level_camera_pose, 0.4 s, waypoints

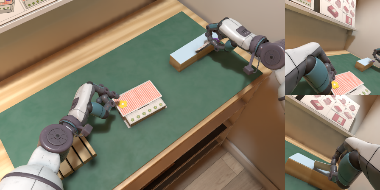R 238 680 671, -41 79 46, -46 -61 65, 0, tips 24 49 133, 29 64 135, 9 55 79. L -108 687 431, 67 62 41, 30 27 -91, 0, tips 30 -54 100, 26 -59 153, 9 -54 93. Base. Camera 1579, -2 84 54, 100 2 0
R559670418459579546454439565000t500500500i500500500m500500500 L473672358567562541530527409000t500500500i500500500m500500500 B500500500

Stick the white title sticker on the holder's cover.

R559667418459579546454439565000t502513493i501489493 Lt500499500i500499500
